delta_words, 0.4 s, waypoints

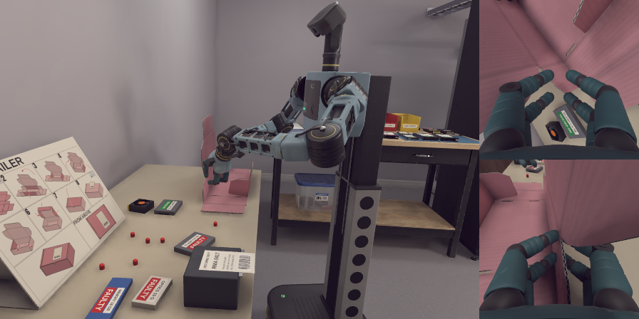R -102 413 1420, -25 37 -89, -97 -9 24, 0, tips 18 -6 128, 19 7 128, -19 4 129, -19 -9 129. L -86 365 1122, -30 77 57, 48 64 -61, 15, tips 19 16 131, 19 -14 130, -19 -15 130, -19 15 130. Base. Camera 464, 1 25 97, 100 -3 0

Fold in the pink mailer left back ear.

R left 1 down 3 tipaway 1t500512494i501472480m501477484r501530479 L left 79 down 45 near 12 tipaway 8 cw 22 tipleft 8 close 15t500493498i500510497m500510497r500490497 B500500500
